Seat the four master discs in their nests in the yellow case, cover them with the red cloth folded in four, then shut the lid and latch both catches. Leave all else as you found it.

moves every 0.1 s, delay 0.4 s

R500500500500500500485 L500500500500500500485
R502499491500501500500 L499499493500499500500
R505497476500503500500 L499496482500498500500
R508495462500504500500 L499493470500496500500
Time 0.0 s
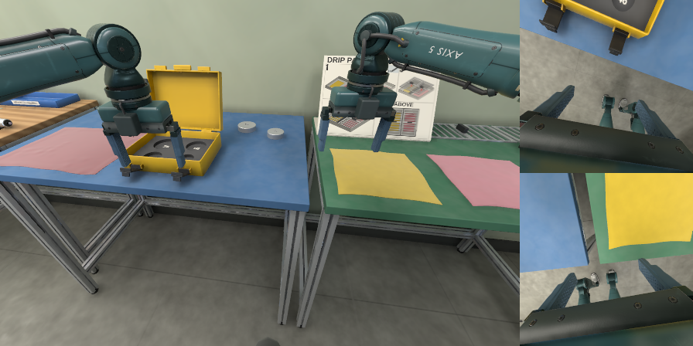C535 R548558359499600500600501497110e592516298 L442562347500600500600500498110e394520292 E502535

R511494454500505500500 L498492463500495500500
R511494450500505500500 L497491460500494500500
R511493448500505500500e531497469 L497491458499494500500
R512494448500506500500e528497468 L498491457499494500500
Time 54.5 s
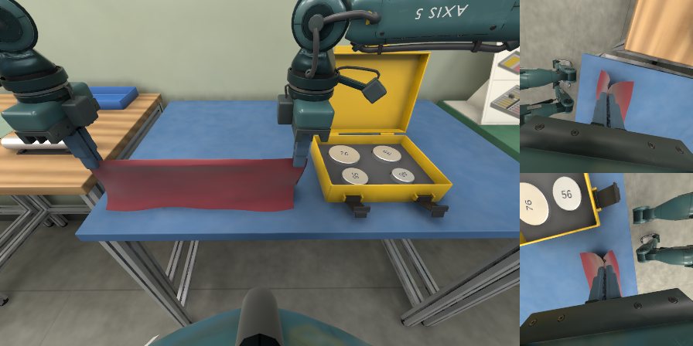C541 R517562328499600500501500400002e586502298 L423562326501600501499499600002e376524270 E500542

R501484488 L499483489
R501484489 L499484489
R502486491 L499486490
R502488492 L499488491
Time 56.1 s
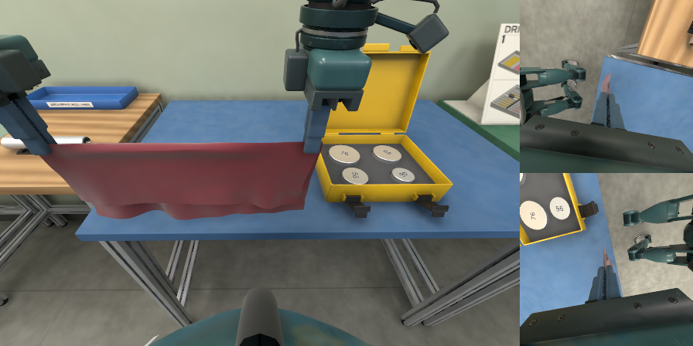C541 R517544315500600500501500400002e589494291 L423544312501600501499499600002e374519264 E500542

R501512513499500500500e497504505 L499512514499500501500
R501513515 L499513515
R501515516499500499500 L499514516499500501500
R501517516 L499516516499500500500
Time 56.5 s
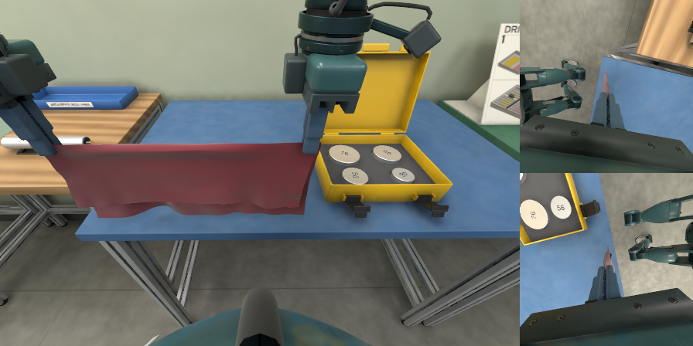C541 R517546317499600500501500400002e589495292 L423546315501600500499500600002e374519265 E500542

R501517516499500499500 L498517516499500500500
R501517515498500500500 L498517515499500501500e504499507
R501517515498500500500 L499517515498500501500
R501517516498500499500 L499516516498500500500
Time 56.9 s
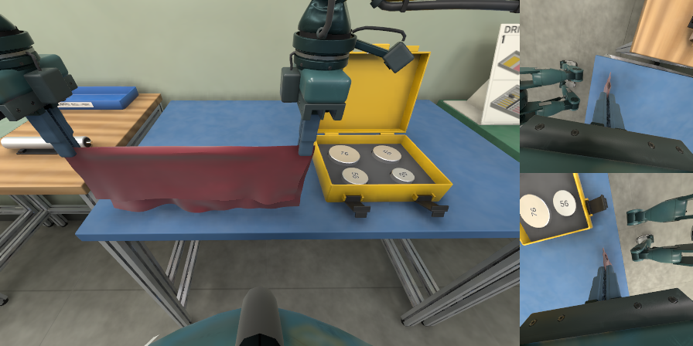C541 R517552323500600498501498400002e587497294 L423552321501600498499502600002e376520268 E500542

R500517516497500499500 L498517516498500500500
R501516516497500499500 L498517516497500501500
R501516516497500500500 L499516516497500501500
R501516516497500500500 L499515516497500501500
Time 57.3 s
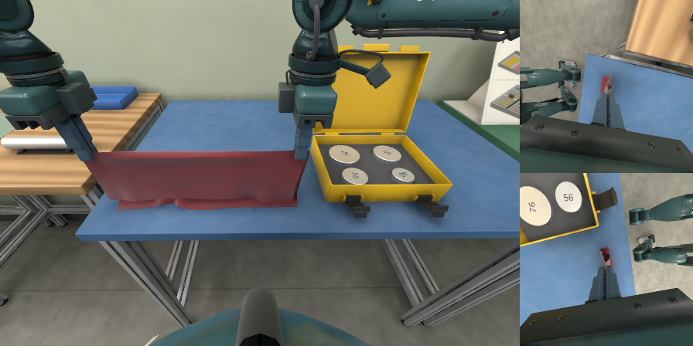C541 R517559329499600496501496400002e586502298 L423559327501600496499504600002e377521272 E500542

R501516516497500499500 L499516516497500500500
R501516517497500499500 L499516517497500500500
R501516517497500499500 L498516517497500501500
R502516516497500499500 L499516516497500501500
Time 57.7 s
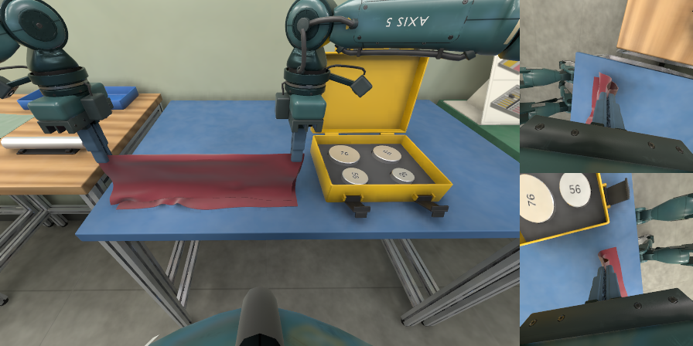C541 R516566336499600491501491400002e582506302 L423566334501600491500509600002e380522277 E500542

R502517515497500500500 L499516515497500501500
R501517516496500500500 L498516516497500501500
R501516516496500499500 L498516516497500500500
R501517516497500499500 L498516516497500500500
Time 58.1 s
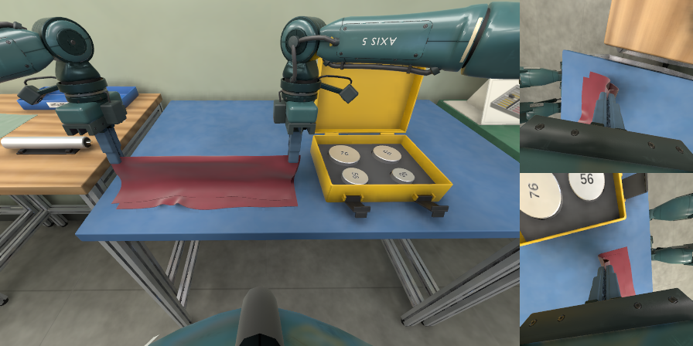C541 R516572343500599486501486401002e578512306 L423572341501599487499513599002e384524283 E500542

R502517515497500499500 L499516515497500501500
R502515514497500499500 L499515515497500501500
R501514513497500499500 L498514514497500501500
R501513512497500499500 L498512512497500501500
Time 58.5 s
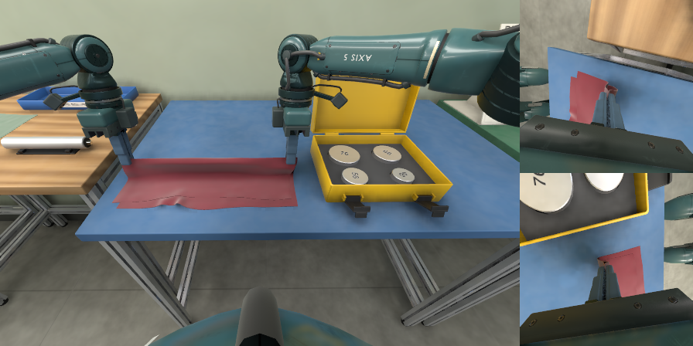C541 R516579350500598481501481402002e573518309 L423579347501598482500518598002e389526289 E500542

R502511511498500500500 L498511509498500501500
R502509508498500500500 L498509508499500501500
R501507506 L498507506499500501500
L498504504
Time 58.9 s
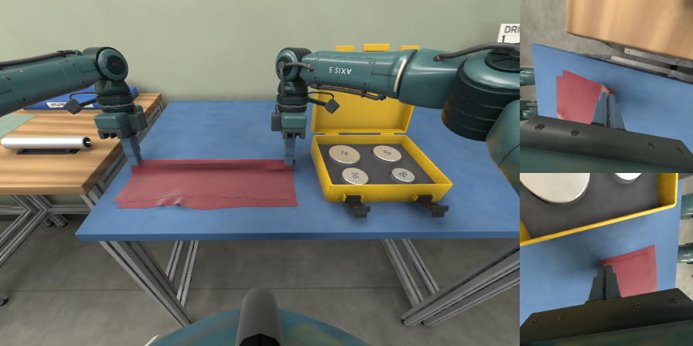C541 R516584355500597476501476403002e567523312 L423584353501597477500523597002e395529295 E500542

R502505502500499499500
hold
R501505501
hold
